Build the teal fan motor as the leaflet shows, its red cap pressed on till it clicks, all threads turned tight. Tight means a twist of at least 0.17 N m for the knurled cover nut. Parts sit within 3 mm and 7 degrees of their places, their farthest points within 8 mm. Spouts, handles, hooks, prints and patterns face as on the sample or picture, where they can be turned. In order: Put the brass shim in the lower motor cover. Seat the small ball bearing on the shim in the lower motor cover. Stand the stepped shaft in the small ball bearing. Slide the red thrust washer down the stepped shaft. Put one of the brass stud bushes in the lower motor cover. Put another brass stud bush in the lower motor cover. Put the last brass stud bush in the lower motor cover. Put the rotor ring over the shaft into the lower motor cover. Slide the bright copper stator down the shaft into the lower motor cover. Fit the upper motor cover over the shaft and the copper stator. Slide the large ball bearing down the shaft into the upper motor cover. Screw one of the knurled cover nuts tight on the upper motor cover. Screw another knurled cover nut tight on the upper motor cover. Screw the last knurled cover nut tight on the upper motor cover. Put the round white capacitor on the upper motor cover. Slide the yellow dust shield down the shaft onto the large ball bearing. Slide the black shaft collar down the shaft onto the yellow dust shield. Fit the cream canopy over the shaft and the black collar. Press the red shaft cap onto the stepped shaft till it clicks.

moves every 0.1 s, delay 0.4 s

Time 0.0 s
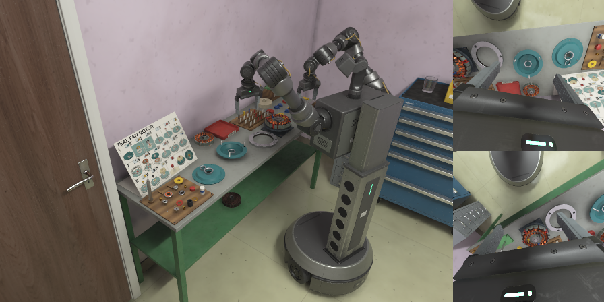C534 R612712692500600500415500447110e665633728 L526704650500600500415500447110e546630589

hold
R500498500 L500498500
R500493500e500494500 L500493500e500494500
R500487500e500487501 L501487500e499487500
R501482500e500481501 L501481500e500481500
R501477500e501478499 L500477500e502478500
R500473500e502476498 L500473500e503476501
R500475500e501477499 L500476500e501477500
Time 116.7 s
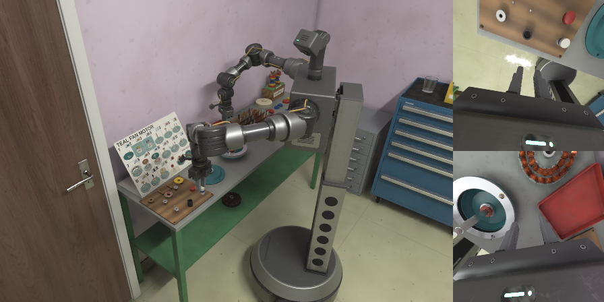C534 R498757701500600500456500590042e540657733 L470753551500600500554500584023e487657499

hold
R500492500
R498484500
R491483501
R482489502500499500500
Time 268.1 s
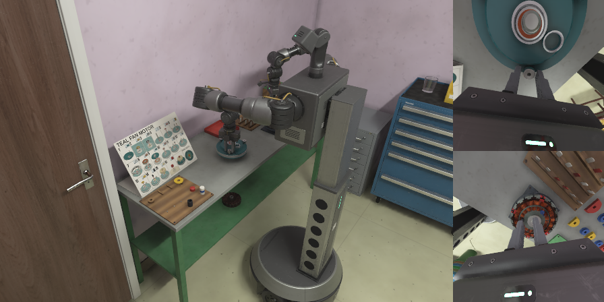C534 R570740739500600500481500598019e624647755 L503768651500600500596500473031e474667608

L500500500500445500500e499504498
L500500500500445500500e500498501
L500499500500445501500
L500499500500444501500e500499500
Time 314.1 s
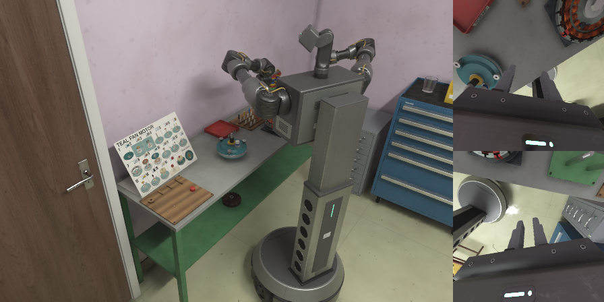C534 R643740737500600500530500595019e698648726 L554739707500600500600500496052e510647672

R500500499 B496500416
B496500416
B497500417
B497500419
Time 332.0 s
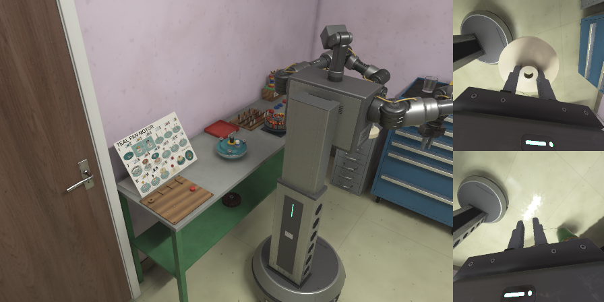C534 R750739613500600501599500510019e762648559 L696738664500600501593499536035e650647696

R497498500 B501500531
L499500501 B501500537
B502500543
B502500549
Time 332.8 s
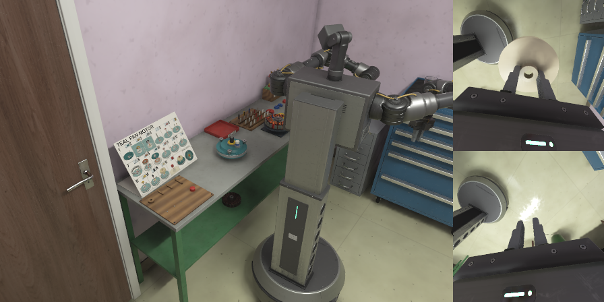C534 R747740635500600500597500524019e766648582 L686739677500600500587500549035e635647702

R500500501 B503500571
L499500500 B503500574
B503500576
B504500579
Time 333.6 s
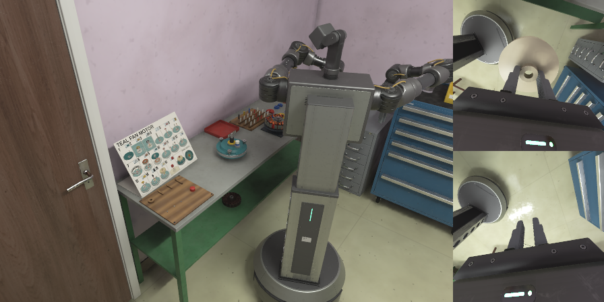C534 R717740692500600500578500563019e754648657 L643739704500600500559500581035e583647705

B504500584
R499500500 B504500584
B504500583
B504500580
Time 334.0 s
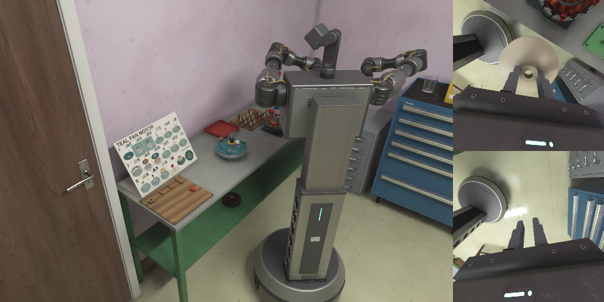C534 R692740714500600500562501578019e740648684 L618739710500600500539500592035e563647699

B503500579
B503500576
B503500573
B503500570
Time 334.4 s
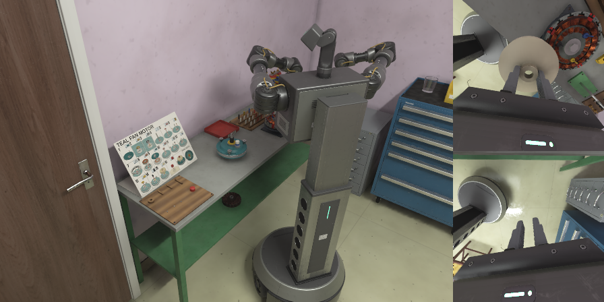C534 R655740735500600500537501593019e705648722 L585739710500600500512500599035e532647681

B503500565
B503500561
R501499500 B503500556
B503500551
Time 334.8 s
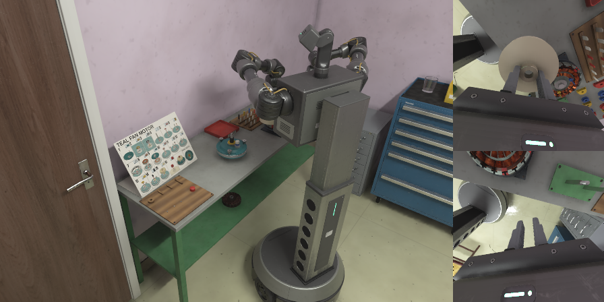C534 R625740742500600500518500598019e681648738 L562739703500600500491500600035e518647667

B502500545
R501500499 B502500539
B502500534
L501499501 B501500529
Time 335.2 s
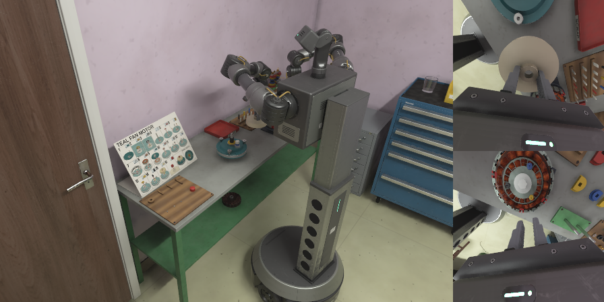C534 R597740743500600500499500600019e653648750 L542739693500600500473500596035e506647650

R501500501 L501500501 B501500522
B501500515
R502500500 B501500509
hold
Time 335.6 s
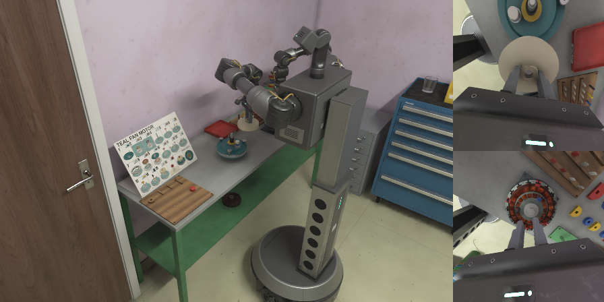C534 R578740741500600500486500599019e633648755 L530739685500600500461500592035e500647637

hold
L495500497 B500500500
L489501493
L479501488
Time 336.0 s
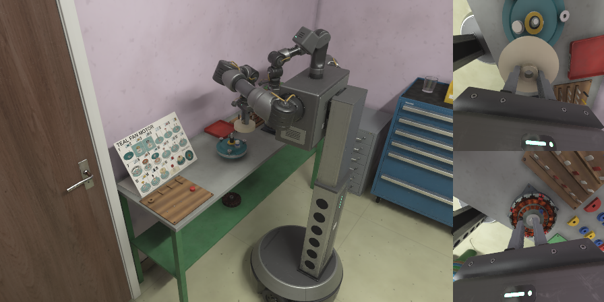C534 R571740740500600500481500598019e625648756 L525739681500600500456500590035e498647632

L472502484
L469502482
L471502482
L477502486
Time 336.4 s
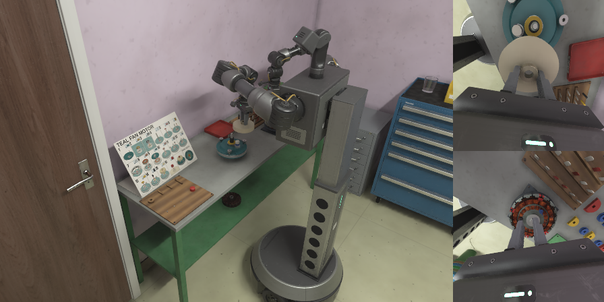C534 R571740740500600500481500598019e625648756 L523739680500600500456500590035e496647630

L486501492
L494500497
hold
hold
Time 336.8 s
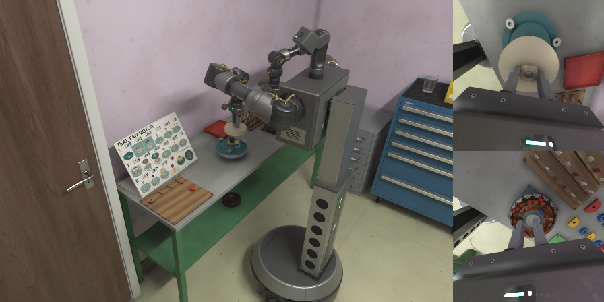C534 R571740740500600500481500598019e625648756 L509740672500600500456500590035e485647620

hold
L500505499
L500510499
L500513499
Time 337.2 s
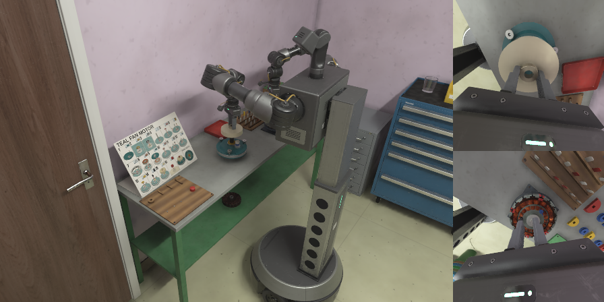C534 R571740740500600500481500598019e625648756 L507741671500600500456500590035e485647619

L500514500
L500519500
L500524499e502513504
L500523500e502514504
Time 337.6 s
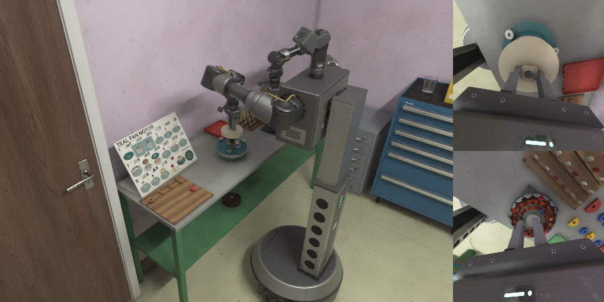C534 R571740740500600500481500598019e625648756 L507743670500600500456500590035e485648620

L500518500e500513502
L500510500
L500504499
hold
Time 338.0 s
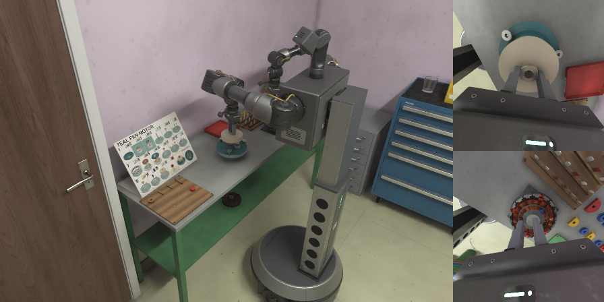C534 R571740740500600500481500598019e625648756 L507751670500600500456500590035e485654621

hold
L500501500500500500512
hold
hold
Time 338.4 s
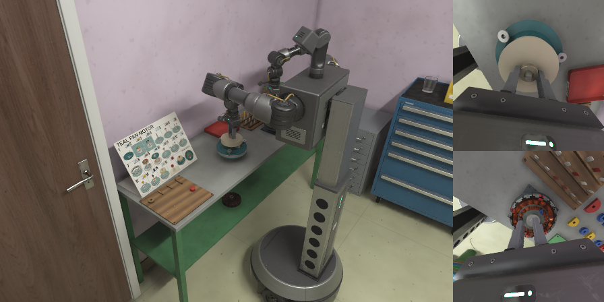C534 R571740740500600500481500598019e625648756 L507756670500600500456500590035e485657622

hold
hold
hold
hold
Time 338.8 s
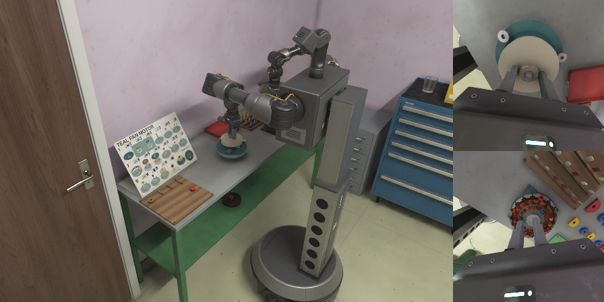C534 R571740740500600500481500598019e625648756 L507756670499600500456500590047e485657622

hold
L500492500
L499484498
L496475493500501500500
L492473486500502500500
L485482475500505500500
L479496464500509500500
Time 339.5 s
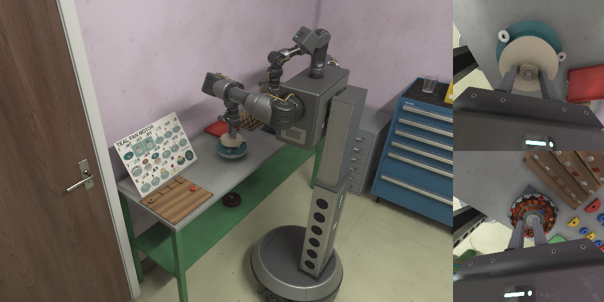C534 R571740740500600500481500598019e625648756 L507754671500600500456500590047e485657621

L475506458500511499500e477496465
L473511456500511499500
L473512455500511500500
L474512455499510500500
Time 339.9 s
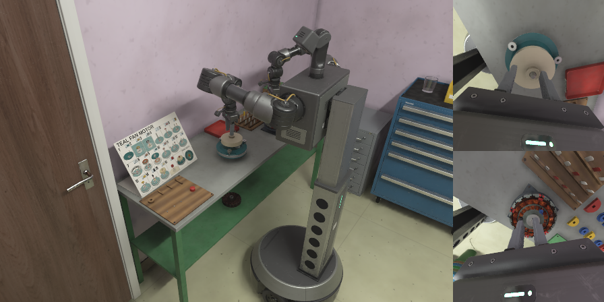C534 R571740740500600500481500598019e625648756 L501746660499600500463499593047e477649611

L474512455499510500500
L473513455500510500500
L473513455500511500500e486504454
L474513455500511500500
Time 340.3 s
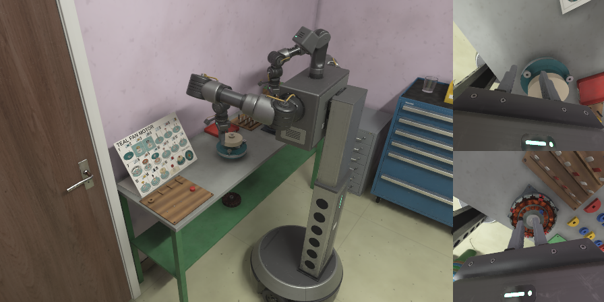C534 R571740740500600500481500598019e625648756 L491750643500600500477499597047e470649598

L474512455500510500500e491512452
L474512456500510500500e493513450
L473513456500510500500e497512453
L473513455500511500500e500516451
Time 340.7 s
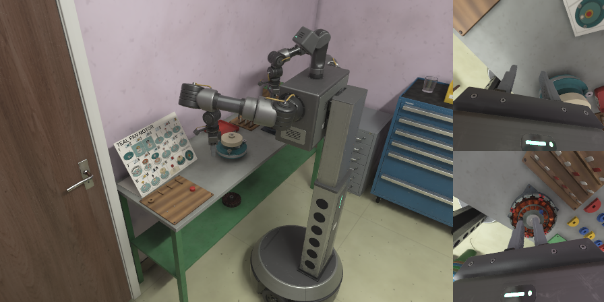C534 R571740740500600500481500598019e625648756 L480755624500600500492500600047e463652579

L473512455500511500500e502514450
L474512457500510501500e504510456
L477516461500509501500e505515464
L482520468499508500500e506519472
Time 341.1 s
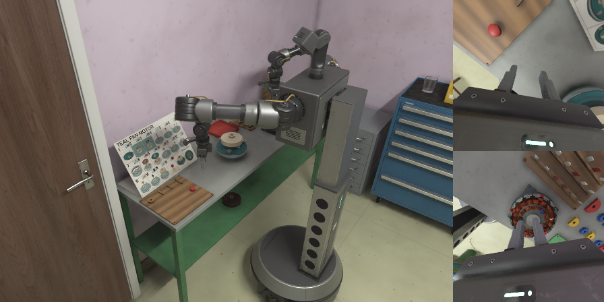C534 R571740740500600500481500598019e625649756 L467762602501600500510500600047e460658552

L489519482e503513487
L495516493e501509497
L499509499
hold
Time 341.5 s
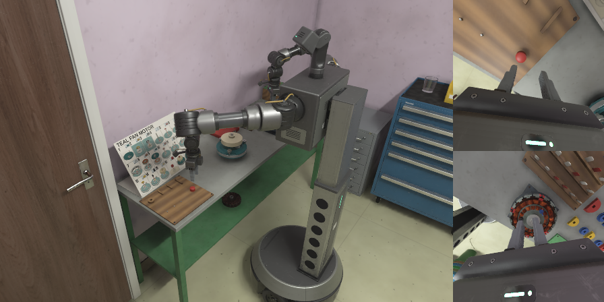C534 R571740740500600500481500598019e625648756 L458767587500600500522500598047e462663538

hold
hold
L500505500
L500510501
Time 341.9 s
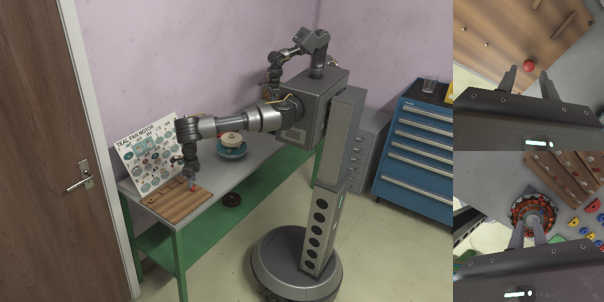C534 R571740740500600500481500598019e625648756 L456773584500600500524500597047e463667535

L500515500
L500517500
L500516500
L501512500
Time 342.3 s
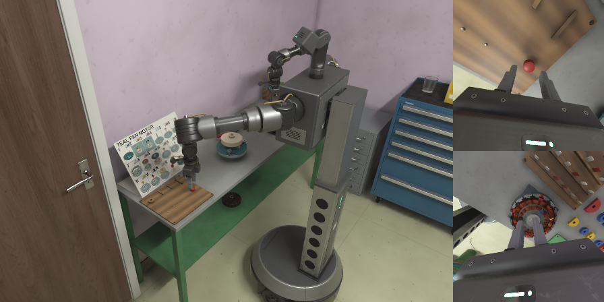C534 R571740740500600500481500598019e625648756 L456775584500600500524500597047e463669536

hold
hold
L500500500
L500500500500501500474
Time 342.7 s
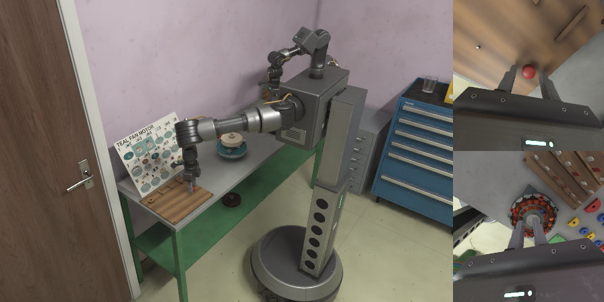C534 R571740740500600500481500598019e625648756 L456781584500600500524500597047e463672537

hold
hold
hold
hold
hold
